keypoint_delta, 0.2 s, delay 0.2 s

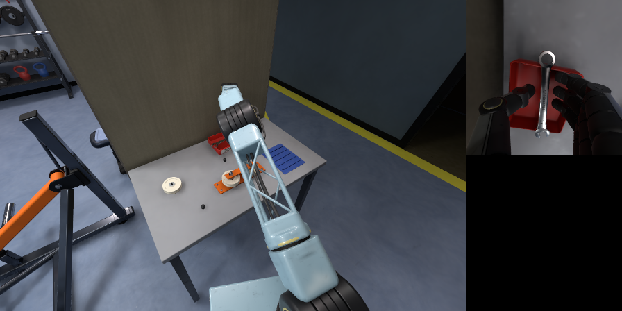R -16 736 955, 0 100 0, 66 -1 -75, 34, tips 0 -30 176, 30 28 178, 0 27 178, -30 27 178. Camera 789, 0 69 73, 100 0 0

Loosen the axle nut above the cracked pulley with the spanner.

R500500500507500492493500508t500504500i500493500m500493500r500493500
